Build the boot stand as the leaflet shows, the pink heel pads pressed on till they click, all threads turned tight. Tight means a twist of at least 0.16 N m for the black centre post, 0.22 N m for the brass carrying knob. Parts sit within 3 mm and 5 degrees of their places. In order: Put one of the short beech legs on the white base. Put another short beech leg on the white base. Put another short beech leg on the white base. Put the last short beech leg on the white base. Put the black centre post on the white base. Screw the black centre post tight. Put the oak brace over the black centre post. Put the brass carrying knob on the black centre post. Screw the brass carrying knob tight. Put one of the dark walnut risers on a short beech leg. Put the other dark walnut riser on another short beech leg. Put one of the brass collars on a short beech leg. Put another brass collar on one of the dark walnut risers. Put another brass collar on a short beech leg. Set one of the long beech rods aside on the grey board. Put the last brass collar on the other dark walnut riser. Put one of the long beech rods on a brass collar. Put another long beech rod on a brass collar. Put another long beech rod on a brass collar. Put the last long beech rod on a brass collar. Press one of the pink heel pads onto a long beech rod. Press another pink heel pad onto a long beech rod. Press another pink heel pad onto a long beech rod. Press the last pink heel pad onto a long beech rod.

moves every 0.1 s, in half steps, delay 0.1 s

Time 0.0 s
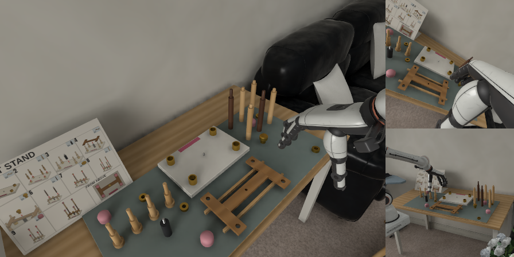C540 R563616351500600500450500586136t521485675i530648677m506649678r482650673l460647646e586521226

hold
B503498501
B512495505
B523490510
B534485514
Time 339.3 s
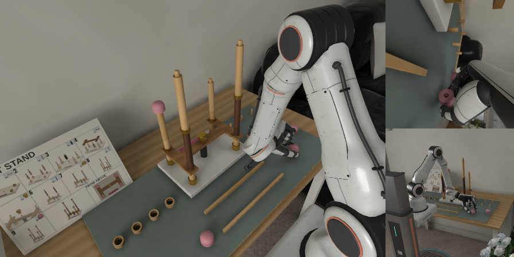C540 R588685425580560503496501600023t521537676i521597678m509564589r486561579l469559572e553543360

R501498498500496500500t500498500i501501500
R501498498500496500500t500498500i500502500
R499498497502496501500t500494500i500506500m500499503r500499502l500499502
R499500497502496501500t500491500i500508500m500499508
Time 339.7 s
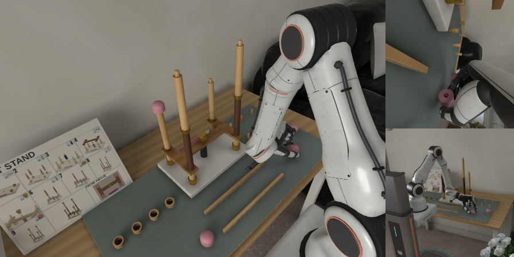C540 R588684425579561506492500600028t521533676i522601678m509563590r486561580l469559573e553542359

R501498498500496500500i500506500m500497510r500497508l501497507
R501488498m500499510r500498505l501499504
R501476498i499501500m500500508r500496506l501498507
R501464498r500497505l501499506
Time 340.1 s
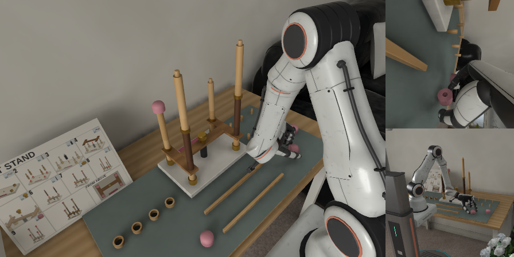C540 R588682425579561508490500600037t521526676i522606678m509561602r486557587l469557579e554540357

R501458498
R501464498m500500501r500500503
R501474498r500501502l500500501
R500484500
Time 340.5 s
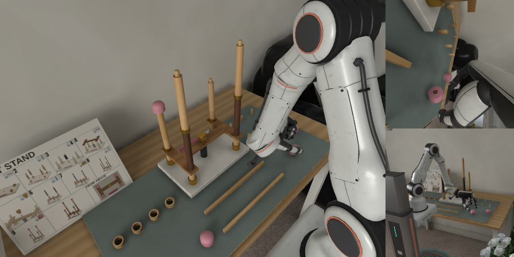C540 R588675425579561508490500599037t521526676i521607678m509562605r486556592l470556584e556536352

R500494500r500501502
hold
hold
R515490501506512501500
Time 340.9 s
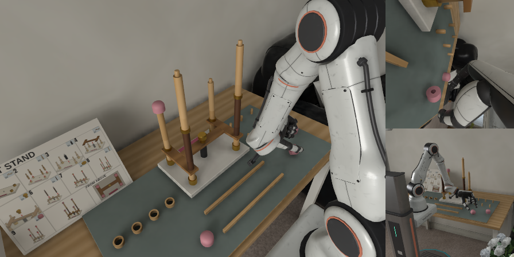C540 R588674425579561508490500600037t521526676i521607678m509562605r486557594l469556584e556535350

R528482503510524503500
R534480504513530505500
R535478503514532503500
R534478500515534501500
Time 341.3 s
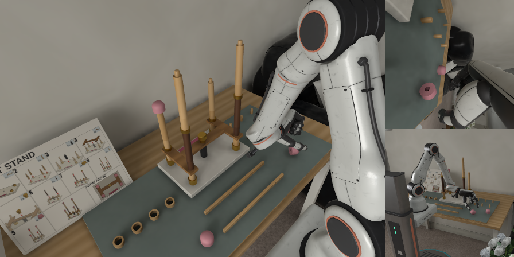C540 R594671425578563498509492599037t521526676i521607678m509562605r486557594l469556584e557535351

R533480497514534503500
R532482495514534503500
R530484491514536503500
R527486487512536502500
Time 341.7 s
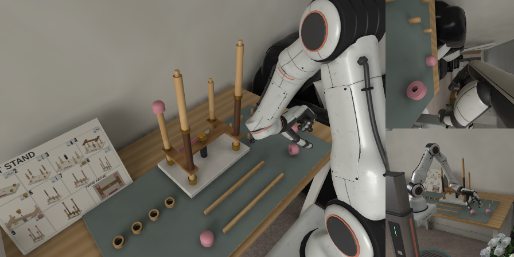C540 R602666424573567484538481591038t521526676i521607678m509562605r486557594l469556584e559536353

R524486485512536502500
R522486484512536502500
R518488483512534504500
R516490479510536503500
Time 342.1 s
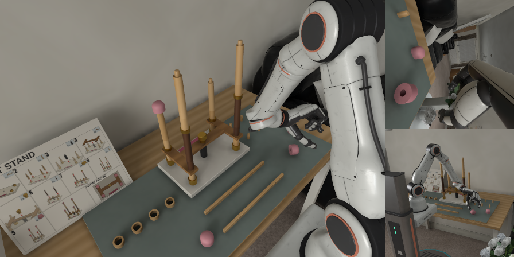C540 R606664420564571471561475575038t521526676i521607678m509562605r486557594l469556584e560537354

R516492479510536503500
R515496481509536505500
R515498481507536504500
R513500480507536504500
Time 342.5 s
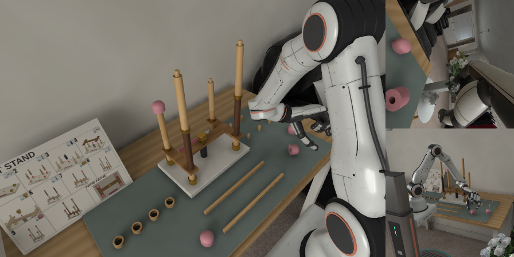C540 R609663415552576460580473553038t521526676i521607678m509562605r486557594l469556584e562539357

R511502479507536504500
R509502480507536504500
R508502481507536504500
R503504481507536504500
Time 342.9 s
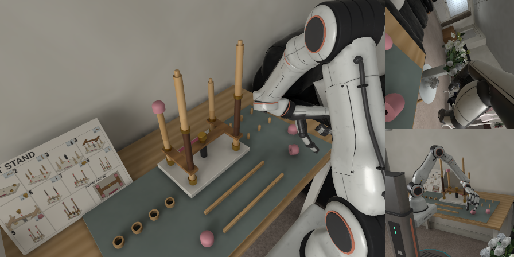C540 R610664410537580453592473527038t521526676i521607678m509562605r486557594l469556584e565541360

R500504482506538506500
R498504483506536506500
R495504484506536506500
R491504484503538506500
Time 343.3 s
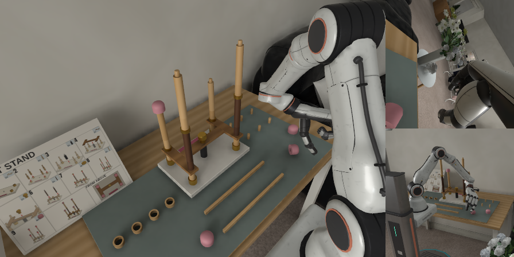C540 R609666407520584449597476499038t521526676i521607678m509562605r486557594l469556584e568543363

R489504487503538506500
R485504490505536507500
R481504492504536509500
R482502495502536508500
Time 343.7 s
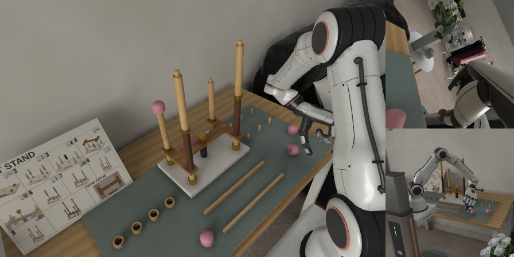C540 R604667404501586449594482470038t521526676i521607678m509562605r486557594l469556584e571546366

R480502499502536508500
R479502500503538511500
R478502502503538511500
R484504505502536510500
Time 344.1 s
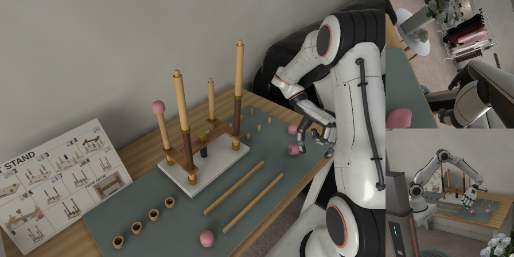C540 R598668405481586453583488445038t521526676i521607678m509562605r486557594l469556584e576549369

R487504507502536510500
R490502510502536510500
R491502513502536510500
R492502516502536510500
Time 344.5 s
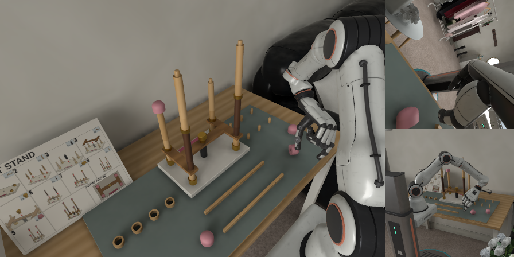C540 R595669408466585460568493427038t521526676i521607678m509562605r486557594l469556584e580552371

R493502517500538509500
R493498521500536509500
R494496524501536512500
R495494527502536513500
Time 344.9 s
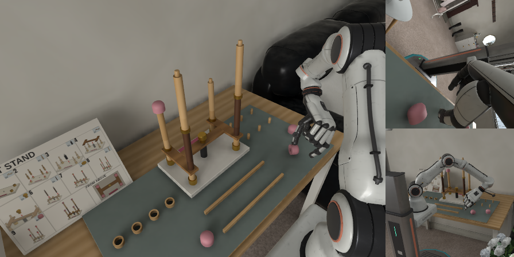C540 R592669414449582474542497409038t521526676i521607678m509562605r486557594l469556584e588558374

R498494529501536514500
R499492531501536514500
R501492532500536513500
R502506530501532512500
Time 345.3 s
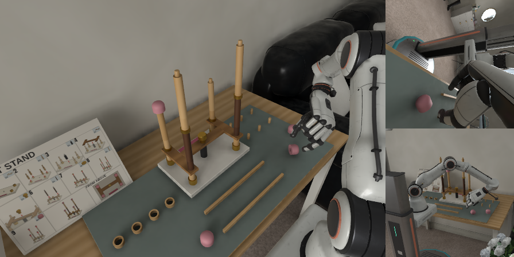C540 R592667422436576489516499401038t521526676i521607678m509562605r486557594l469556584e595563376

R503524524502526510500
R501534512501514507500
R499532502
R501520498
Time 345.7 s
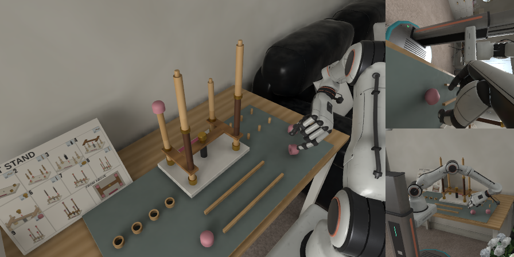C540 R592674426432573497504499400038t521526676i521607678m509562605r486557594l469556584e600569378

R501506498503500499500
hold
hold
R499510497501502498500
